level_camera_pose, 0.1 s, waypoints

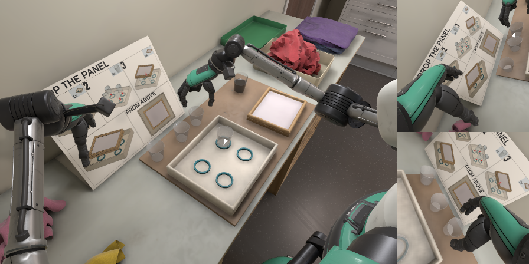R 6 554 654, 1 100 -2, -100 2 4, 68, tips 15 5 124, 24 88 126, 6 88 126, -10 41 66, -21 39 60. L -249 452 390, 0 100 1, 19 1 -98, 96, tips 15 12 123, 21 -106 124, 4 -106 125, -13 -107 122, -28 -104 102. Camera 666, 1 73 68, 100 -2 0
R502638413501600498400502504068t500500500i500500500m500500500r500500500l500500500 L438613347500600501519501402096t500500500i500500500m500500500r500500500l500500500

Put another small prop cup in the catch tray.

R501640415501600500400501504068t500500501l501500499
